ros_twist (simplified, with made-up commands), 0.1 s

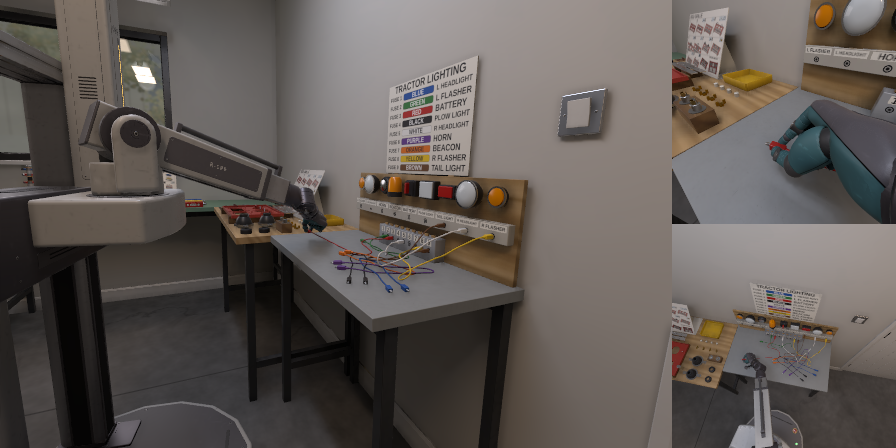R 528 443 826, -24 57 -78, 86 51 11, 0, tips 19 41 121, 16 61 122, 7 33 70, -8 29 64, -17 31 56. Base. Camera 334 -853 1074, 23 96 -17, 97 -23 2

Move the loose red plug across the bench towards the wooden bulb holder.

twist: {linear: {x: -0.090, y: -0.014, z: -0.037}, angular: {x: -0.01, y: 0.00, z: 0.58}}
gripper: {position: 0.000}
thumb: {thumb_x: 0.000, thumb_y: 0.000, thumb_z: 0.000}
index: {index_x: -0.002, index_y: -0.014, index_z: -0.004}
middle: {middle_x: 0.000, middle_y: 0.000, middle_z: 0.000}
ring: {ring_x: 0.000, ring_y: 0.000, ring_z: 0.000}
little: {little_x: 0.000, little_y: 0.000, little_z: 0.000}
cmd_vel: {linear: {x: 0.000, y: 0.000}, angular: {z: 0.00}}
